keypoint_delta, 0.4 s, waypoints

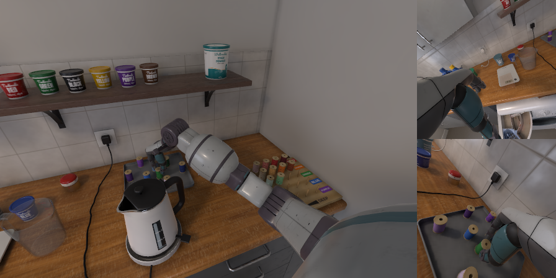R -227 576 683, 0 100 0, -78 0 62, 13, tips 21 34 154, 23 81 155, 9 54 92. L -604 305 -71, 0 100 0, 64 0 -77, 119, tips 21 14 152, 30 -130 154, 6 -130 154. Base. Head -39 32. Camera 632, 0 52 85, 100 0 0

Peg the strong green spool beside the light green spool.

R515451499491501507511501491t501511497i501488497m500500494 L500500500 B500500500
